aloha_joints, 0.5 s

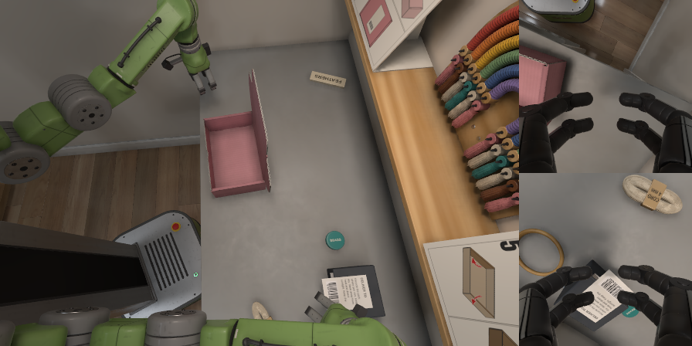R joints 28 11 65 32 55 -139 -88, 534 -426 118, 2 2 -100, -41 91 1, 30, tips 18 -23 131, 18 23 130, -18 23 131, -18 -23 130. L joints 16 0 80 27 52 -137 -54, 538 328 119, 0 0 -100, 0 100 0, 30, tips 19 23 130, 18 -23 130, -18 -23 130, -18 23 131. Torso joints 649. Base. Camera 450 -261 799, 14 32 -94, 88 -47 -2
[0.282, -0.001, 1.397, 0.480, 0.909, -2.392, -0.951, 0.24, 0.019, 0.023, 0.130, 0.018, -0.023, 0.130, -0.018, -0.023, 0.130, -0.018, 0.023, 0.131, 0.481, 0.194, 1.139, 0.567, 0.959, -2.428, -1.539, 0.24, 0.018, -0.023, 0.131, 0.018, 0.023, 0.130, -0.018, 0.023, 0.131, -0.018, -0.023, 0.130, 0.649, 0.000, 0.000, 0.000]

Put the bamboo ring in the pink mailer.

[0.283, 0.000, 1.398, 0.479, 0.909, -2.393, -0.951, 0.24, 0.019, 0.023, 0.130, 0.018, -0.022, 0.130, -0.018, -0.022, 0.130, -0.018, 0.023, 0.131, 0.635, 0.618, 0.595, 0.528, 0.776, -2.143, -2.101, 0.24, 0.018, -0.023, 0.131, 0.018, 0.023, 0.130, -0.018, 0.023, 0.131, -0.018, -0.023, 0.130, 0.649, 0.000, 0.000, 0.000]
